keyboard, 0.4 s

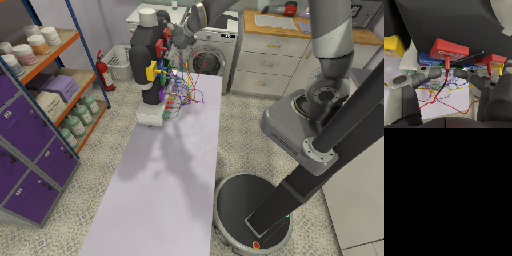R -103 487 914, -56 73 39, 14 -38 91, 26, tips 0 -26 158, 30 124 157, 0 24 160, -30 125 157. Base. Camera 887, 3 76 64, 100 -3 0

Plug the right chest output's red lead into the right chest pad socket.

> d10 r8 s3 j1 x1
